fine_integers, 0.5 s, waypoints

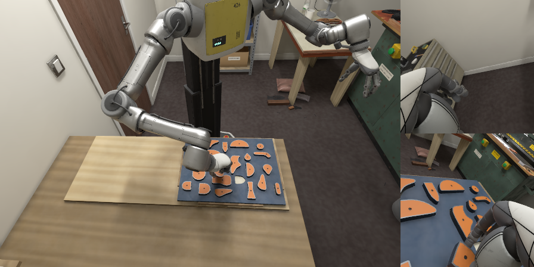R 518 -302 957, 0 0 -100, 0 100 0, 19, tips 15 27 134, 17 75 136, 7 48 68, -11 46 61. L 582 339 1162, 0 0 -100, -100 0 0, 104, tips 9 10 133, 25 -112 135, 6 -113 135, -11 -113 131. Base. Camera 892 -568 1737, -58 30 -75, 51 86 -6
51847,-30224,95667,-47,31406,-20,1890,1461,2650,13406,1673,7486,13551,655,4835,6786,-1081,4606,6073,58225,33948,116228,22211,-22200,-25,10370,877,989,13310,2492,-11247,13484,647,-11254,13532,-1139,-11329,13127,0,0,0

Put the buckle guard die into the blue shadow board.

55034,-26189,95769,-8212,30285,38,385,1545,3449,13207,1757,6681,13398,656,4838,6778,-1079,4609,6066,58232,33969,116210,22207,-22200,-3,10370,877,989,13310,2492,-11247,13484,646,-11254,13532,-1141,-11329,13127,2,2,-1
